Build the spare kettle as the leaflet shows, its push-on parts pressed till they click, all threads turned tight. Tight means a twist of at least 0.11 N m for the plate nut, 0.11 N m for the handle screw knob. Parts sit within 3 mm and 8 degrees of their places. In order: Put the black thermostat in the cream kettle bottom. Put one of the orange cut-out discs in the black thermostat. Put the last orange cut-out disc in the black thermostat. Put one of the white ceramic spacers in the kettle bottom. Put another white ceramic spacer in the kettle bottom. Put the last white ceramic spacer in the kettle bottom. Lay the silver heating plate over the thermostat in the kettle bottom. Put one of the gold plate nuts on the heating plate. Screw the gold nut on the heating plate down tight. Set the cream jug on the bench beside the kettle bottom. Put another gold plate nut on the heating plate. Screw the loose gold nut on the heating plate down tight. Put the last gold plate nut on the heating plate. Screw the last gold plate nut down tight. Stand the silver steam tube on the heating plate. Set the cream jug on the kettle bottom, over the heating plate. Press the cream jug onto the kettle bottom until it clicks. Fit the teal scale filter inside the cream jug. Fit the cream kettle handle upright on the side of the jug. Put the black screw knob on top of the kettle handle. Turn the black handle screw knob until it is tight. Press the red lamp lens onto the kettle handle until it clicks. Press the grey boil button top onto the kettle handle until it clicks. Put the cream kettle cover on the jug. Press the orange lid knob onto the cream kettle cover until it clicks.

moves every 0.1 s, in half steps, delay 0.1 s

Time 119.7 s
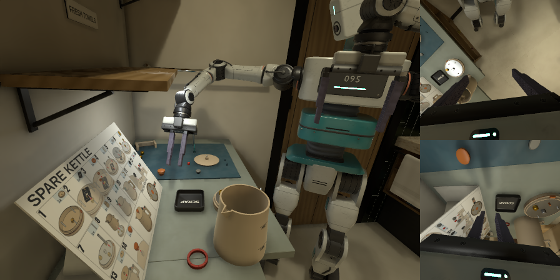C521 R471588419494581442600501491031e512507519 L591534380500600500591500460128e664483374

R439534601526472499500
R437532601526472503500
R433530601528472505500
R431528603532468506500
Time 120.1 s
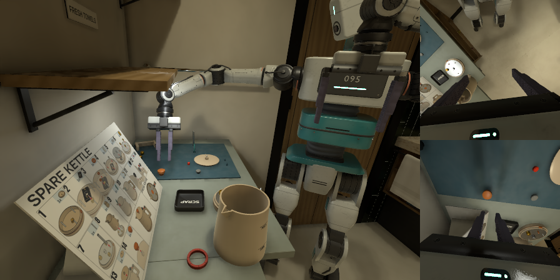C521 R458595441505591458599500512031e511513516 L591534380500600500591500460128e664483374

R431526606537462510500
R429522608543454516500
R427518608547450522500
R423510606549448528500
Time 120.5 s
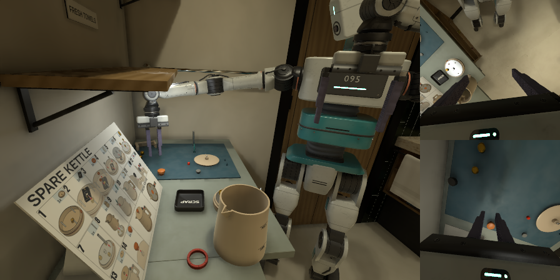C521 R443600464506599486591500542031e508524503 L591534380500600500591500460128e664483374

R417504606548446532500
R415500602542446536500e501486526
R420500592536450538500
R437508571526460533500
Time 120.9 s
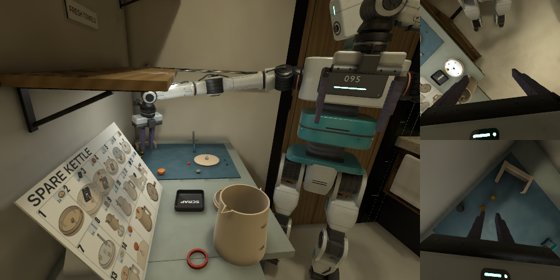C521 R426601487483597516568500574031e508524499 L591534380500600500591500460128e664483374

R454516544517470525500
R473522523511480517500
R490524506506488510500
R498514502
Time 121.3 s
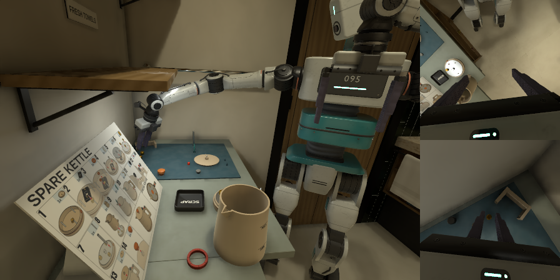C521 R418605496464591522551500586031e509522508 L591534380500600500591500460128e664483374

hold
hold
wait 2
R500508498
R500518498
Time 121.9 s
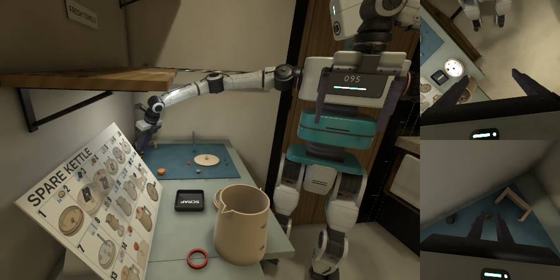C521 R418606496463590522551500586031e509522508 L591534380500600500591500460128e664483374

R498526498
R498528498500500502500
R500518498
R500506500500500500469
